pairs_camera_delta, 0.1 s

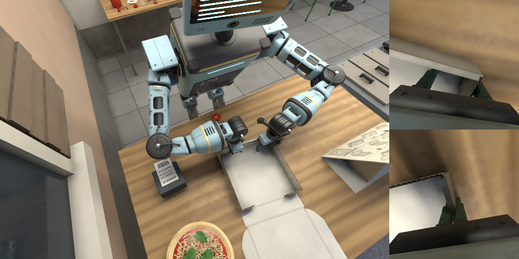R 178 101 879, 5 52 85, -28 -82 51, 9. L 354 87 889, 3 53 85, 94 -31 16, 72. Base. Camera 835, -4 -52 -86

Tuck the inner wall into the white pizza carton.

R: position x=+0 y=+1 z=-3 rotation rx=-0.2 ry=+0.3 rz=-0.1 grip=-8 | L: position x=+1 y=-6 z=-20 rotation rx=+0.6 ry=+2.2 rz=+1.6 grip=+4 | base forward=+0 left=+0 turn_left=+0.0
